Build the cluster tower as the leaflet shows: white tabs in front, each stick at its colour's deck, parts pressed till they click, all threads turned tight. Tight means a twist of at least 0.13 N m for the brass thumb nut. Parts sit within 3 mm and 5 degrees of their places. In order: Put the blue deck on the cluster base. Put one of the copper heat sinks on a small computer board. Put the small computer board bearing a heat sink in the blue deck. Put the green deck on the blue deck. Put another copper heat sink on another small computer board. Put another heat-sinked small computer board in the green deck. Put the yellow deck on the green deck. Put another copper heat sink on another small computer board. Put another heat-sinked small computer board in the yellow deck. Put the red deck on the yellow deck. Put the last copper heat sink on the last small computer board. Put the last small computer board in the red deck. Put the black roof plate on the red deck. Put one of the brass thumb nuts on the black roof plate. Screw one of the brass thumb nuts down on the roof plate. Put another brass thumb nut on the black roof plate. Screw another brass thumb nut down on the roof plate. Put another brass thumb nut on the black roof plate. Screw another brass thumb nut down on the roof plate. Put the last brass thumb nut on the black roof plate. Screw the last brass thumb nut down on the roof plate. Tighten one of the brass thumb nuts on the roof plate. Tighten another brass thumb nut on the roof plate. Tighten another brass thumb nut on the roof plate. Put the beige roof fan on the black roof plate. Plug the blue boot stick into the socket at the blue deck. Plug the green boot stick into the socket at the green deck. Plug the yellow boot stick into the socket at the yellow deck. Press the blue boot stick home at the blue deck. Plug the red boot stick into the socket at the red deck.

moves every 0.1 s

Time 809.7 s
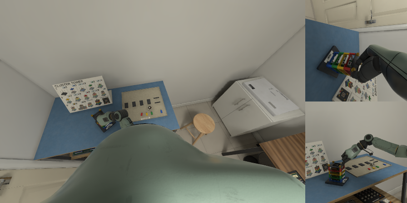C558 R402699334460569560416500445004t519539649i523569650m508554575r486552567e495668248

Rt504516495i502486495
Rt499500500i500499500
Rt500499500i500501500
hold
R500501501t501500500i500500499
Rt500499500i500500499
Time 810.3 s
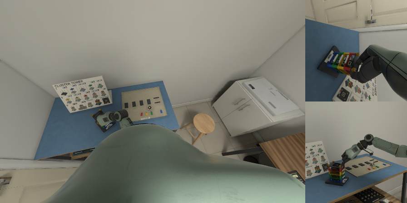C558 R402699334461569561416500446007t519537649i522572650m508554575r486552567e495668248

Rt500495500i499504500m500500501r500500501
Rt501496500i499506500m500500502r500498505
Rt501498500i499507501m500499505r500499506
Ri498505501m500498509r501499506
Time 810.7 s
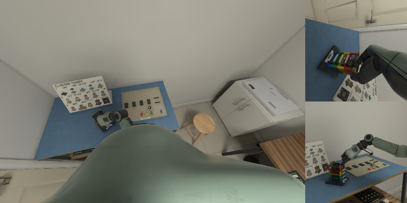C558 R402700334461569561416500446013t519534649i521577650m508554578r486550572e495668248

Rt500501500i498503500m500499505r501499506
Ri499501500m500498505r500499505
Ri500498500m500499504r500499504
Rm500499504
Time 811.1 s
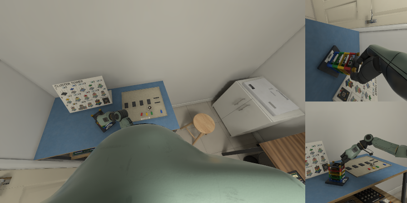C558 R402700334461569561416500446012t519534649i520580650m508551586r486549578e495668248

Rm500500503r500499502
Rm500501502
Rm500501502
hold
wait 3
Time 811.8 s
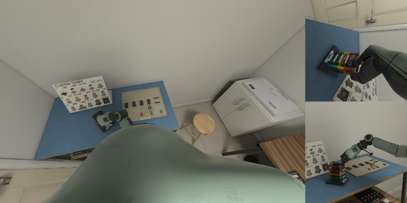C558 R402700334461569561416500446012t519534649i520578650m508552589r486548580e495668248

hold
hold
hold
hold
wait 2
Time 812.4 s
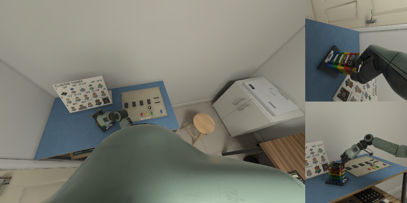C558 R402700334461569561416500446012t519534649i520578650m508552589r486548580e495668248

hold
hold
hold
hold
hold
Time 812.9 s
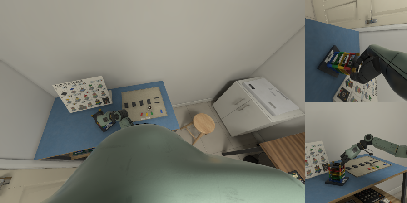C558 R402700334461569561416500446012t519534649i520578650m508552589r486548580e495668248

hold
hold
hold
hold
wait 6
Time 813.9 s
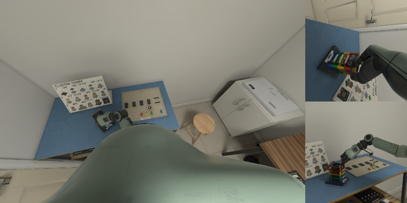C558 R402700334461569561416500446012t519534649i520578650m508552589r486548580e495668248

hold
hold
hold
hold
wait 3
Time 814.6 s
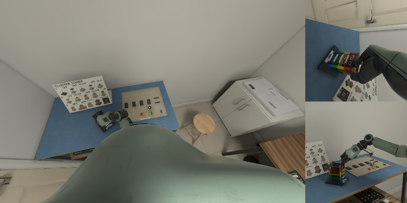C558 R402700334461569561416500446012t519534649i520578650m508552589r486548580e495668248

hold
hold
hold
hold
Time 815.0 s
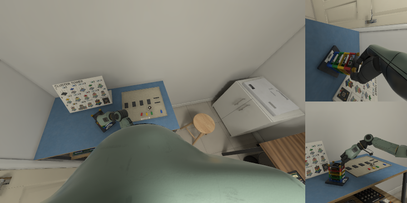C558 R402700334461569561416500446012t519534649i520578650m508552589r486548580e495668248

hold
hold
hold
hold
hold
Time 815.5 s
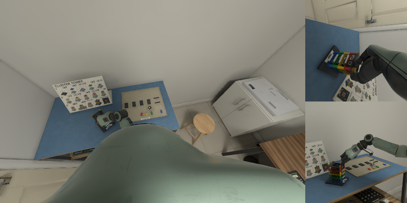C558 R402700334461569561416500446012t519534649i520578650m508552589r486548580e495668248

hold
hold
hold
hold
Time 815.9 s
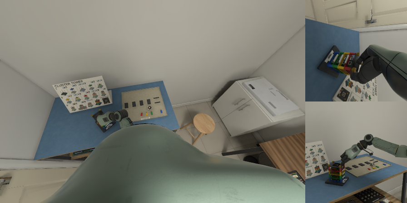C558 R402700334461569561416500446012t519534649i520578650m508552589r486548580e495668248

hold
hold
hold
hold
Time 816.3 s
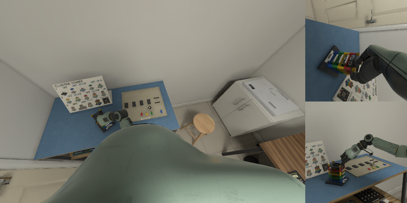C558 R402700334461569561416500446012t519534649i520578650m508552589r486548580e495668248

hold
hold
hold
hold
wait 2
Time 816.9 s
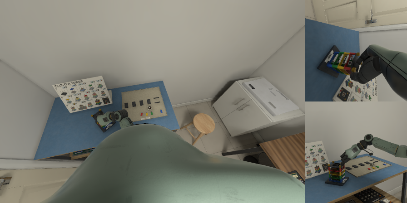C558 R402700334461569561416500446012t519534649i520578650m508552589r486548580e495668248

hold
hold
hold
hold
hold
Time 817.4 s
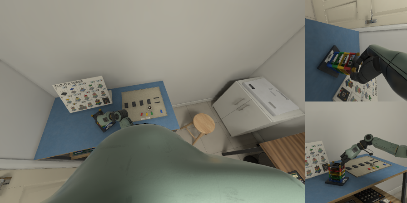C558 R402700334461569561416500446012t519534649i520578650m508552589r486548580e495668248

hold
hold
hold
hold
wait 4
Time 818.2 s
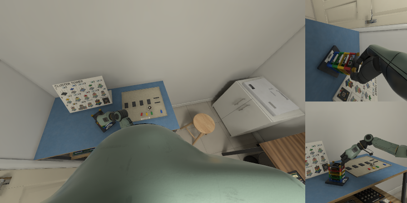C558 R402700334461569561416500446012t519534649i520578650m508552589r486548580e495668248

hold
hold
hold
hold
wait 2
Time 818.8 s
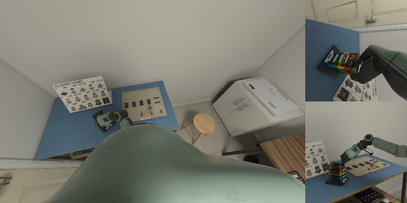C558 R402700334461569561416500446012t519534649i520578650m508552589r486548580e495668248

R501501500500493499500
R501501501500487499500
R502501502499484500500
R502501502499483500500
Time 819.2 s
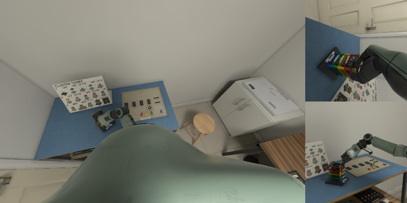C558 R402700334452569554426500433012t519534649i520578650m508552589r486548580e493667253

R502501503500483499500
R501500503500484499500i500499500
R501501502499484499500i500499499
R501501502499483499500
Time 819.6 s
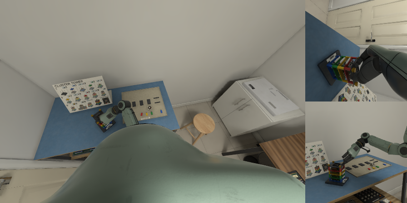C558 R402700334440569540445500416012t519534649i520578650m508552589r486548580e489666263

R501501503500483500500
R501500503500483500500
R501500503499484499500
R501500503500484499500
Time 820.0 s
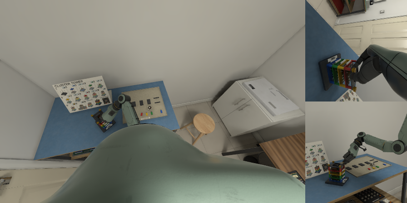C558 R403700334432569523468500405011t519534649i521577649m508552590r486548580e484663274

R500500503500484499500i500500501
R500499503500486499500
R500499502500492500500
R500500500
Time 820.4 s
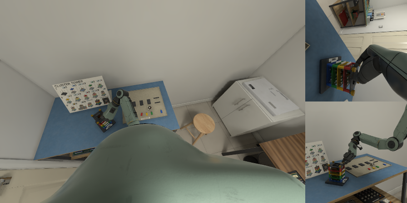C558 R403700335429569509487500401011t519534649i521577650m508552590r486548580e480659282

hold
Rt500502500i500497500
Rt500505500i501494500
Rt500505500i501493500
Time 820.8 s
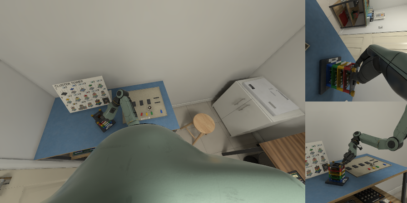C558 R403700335429569509487500401008t520536649i521575651m508552590r486548580e480659283

Rt500505500i501493500
Rt500501499i500497499
Rt501512496i502487495m500500498r500500498
Rt502523492i504477491m500499496r500500496
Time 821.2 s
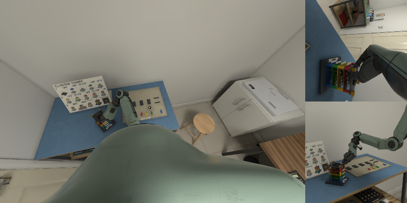C558 R403700335429569509487500401005t520538649i521572651m508552590r486548580e480659283

Rt503531488i505470487
R500500500500501500500i505471487m500500496r500500496
R500501499500507499500m500500496r500500497
R499501498500514499500m500500496r500500497
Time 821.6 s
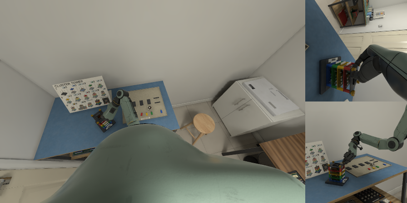C558 R403700334429570512483499401002t520540648i524570650m508552584r486548574e481660281

R499501497501518500500i503471487m500500496r500501497
R498501498501520501500
R497501499501520501500t505530488m500500496r500501497
R496501499501519500500
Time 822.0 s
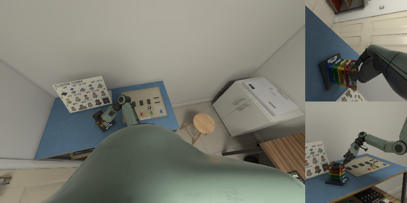C558 R403699334436570530457499410001t519540648i522569650m508552579r486549571e486664269

R495502499501519500500m500501497r500501497
R495501499501519501500
R495501500501519501500
R496501501501520500500t506531488i505474488m500501499r500502499
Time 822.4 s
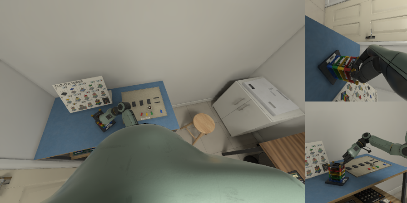C558 R402700334447570547434499425002t518539648i522568649m508553576r486550568e490667258

R495501501501520500500
R495501502502519501500
R495501502502519501500t507531488i505476489
R495501503501517500500
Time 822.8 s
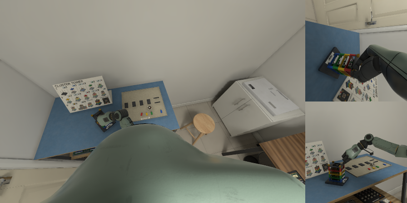C558 R402700333462570561415500447000t521541648i522566648m508554576r486552567e495668248

R496500504501510500500
Rt499522491i504480491
hold
hold
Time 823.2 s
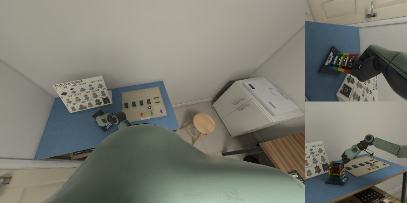C558 R402700333468570564411501455000t524546647i523561647m508554576r486552567e497668246

hold
Rt497515495i502489495m500500502r500499503
Rt496500499i499505500m500499509r500497508
Rt495490501i498516502m500499508r500499508
Rt495488502i498518503m500499510r500498508
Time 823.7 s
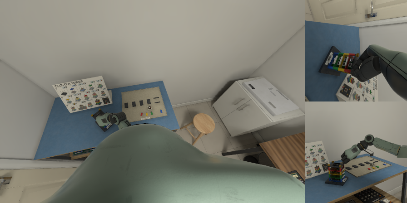C558 R402700333468570564411501455000t524546647i523563647m508553581r486550573e497668246

Rt494487502r500499505
Rt495492501i499504501
Rt498497500m499501502
Rt501502500
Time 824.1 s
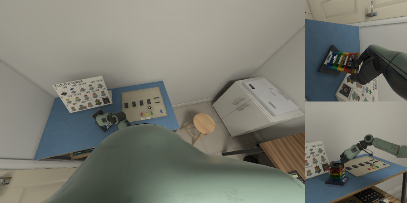C558 R402700334468570564411501455015t518531649i521579650m508552589r486549579e497668246

Ri500499500
hold
hold
hold
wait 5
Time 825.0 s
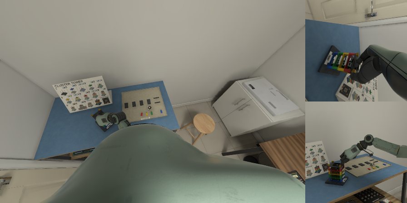C558 R402700334468570564411501455012t519534649i521578650m508553590r486549579e497668246

R501501503499493500500
R502501506499486501500
R503501507500484501500i500499499
R502501506500483500500
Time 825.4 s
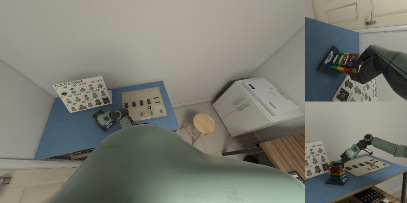C558 R402700335457569558419499441012t519534649i521578650m508553590r486549579e494668251

R502501504500483499500
R502500503500483499500
R502500502499482500500i500501501
R501500502499483500500
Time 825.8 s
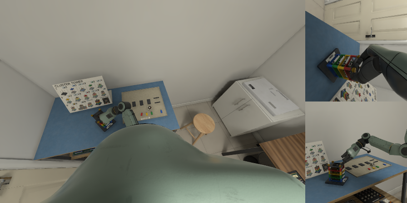C558 R403700336443569544438499421012t519534649i521577650m507553590r486549579e490666261

R501500503500484499500
R501501503500485499500
R501501501499491499500
R500500500
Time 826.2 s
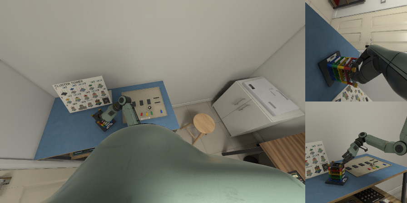C558 R403700336435569532455499411012t519534649i520578650m507553590r486549579e486664269

hold
R500501500500500500500t500503500i500497500
Rt500506500i500494500
Rt500506500i501494500
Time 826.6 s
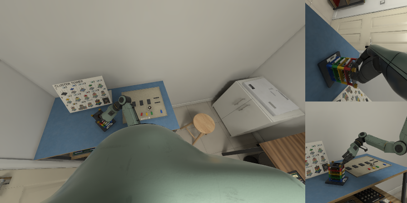C558 R403700336435569531456499410009t519537649i521576651m507553590r486549579e486664270

Rt500503500i501492500
Rt500500499i501492499
Ri501492499
Rt501513497i502487496m500499498r500500499
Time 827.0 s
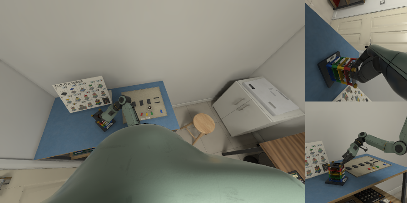C558 R403700336435569531456499410006t519537649i521572651m507553590r486549579e486664270

Rt502525492i504478491m501499496r500500496
R500501501500501499500t504534487i506470485
R500501500500506499500i506470486m500500496r500500496
R500501498501512500500m500500496r500500497
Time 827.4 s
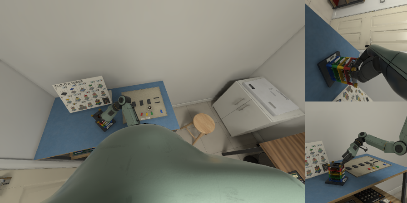C558 R402700336437570533452499412002t520540648i521570650m508552586r486549575e486664268

R500501497501514500500t504531488m500500496r500500497
R500501497500513500500m500500496r500501497
R501501498500508500500
Rm500500496r500501497
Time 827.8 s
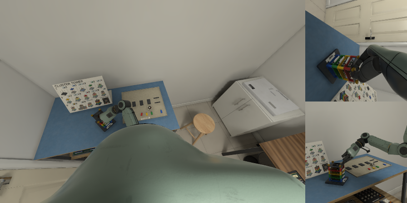C558 R402700336443570544438499421002t519540649i521570650m508552581r486550571e489666262

hold
Rm500500497r500501497
Rm500501498
hold
hold
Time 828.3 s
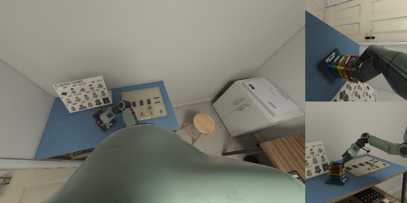C558 R402700336443569544438499421003t519540649i521570650m508553577r486551568e489666261

R500501499500505499500
R500501499500510499500
R500501498501512500500
R499501499501511500500
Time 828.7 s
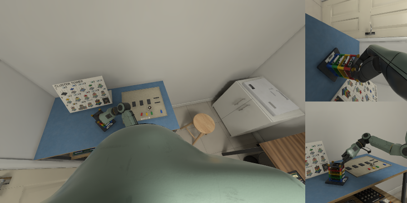C558 R402700336449570550430499429003t518540649i521569650m508553577r486551568e491667257

R499501499500507500500
Rt507533487i505472488m500501499r500501500
hold
hold
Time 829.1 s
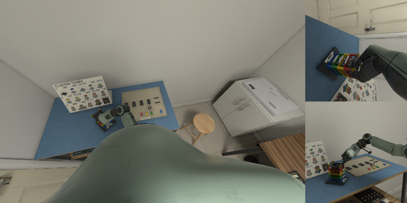C558 R402699336451570553426498433003t519539649i523569650m508554576r486552568e492667255

R501501500
hold
hold
R500502499501505499500
R500502499501510499500
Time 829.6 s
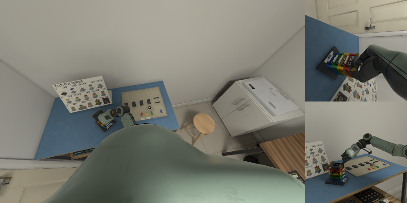C558 R402699336453569554424499435003t519539649i523569650m508554576r486552568e492667253

R499502499500511499500
R499502499500510499500
Rt508532487
hold
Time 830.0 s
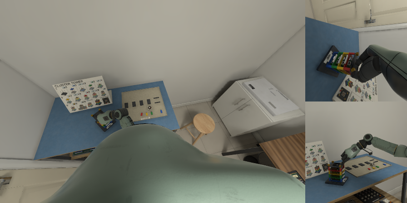C558 R402699336460570560416499445004t518539649i523569650m508554576r486552568e494668250

hold
hold
Rt508533487
hold
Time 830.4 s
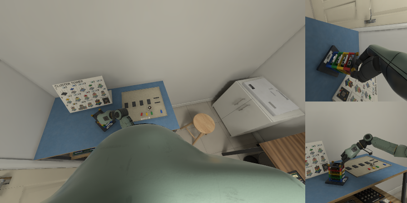C558 R402699336460570560416499445004t519539649i522569650m508554576r486552568e494668250

hold
Rt504517495i501486495
Rt499500500i500499500
Rt500499500i500501500
hold
R500501501500501500500t501500500i501501500
Rt501499500
